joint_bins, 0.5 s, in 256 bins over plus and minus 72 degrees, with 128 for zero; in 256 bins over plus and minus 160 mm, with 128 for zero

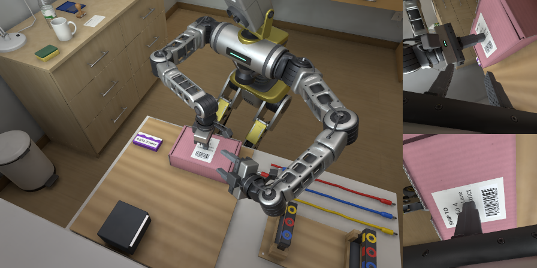R joints 91 -5 -87 75 -90 93 148, 416 103 818, 0 1 -100, 93 36 0, 0. L joints 105 52 -122 66 -4 89 -39, 477 228 910, -22 -91 -35, 49 20 -85, 54. Torso joints 248. Base. Camera 840 471 1595, -46 -42 -78, -67 74 -1

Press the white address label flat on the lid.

129 128 129 128 129 129 128 0 128 128 128 128 128 128 128 139 128 128 128 128
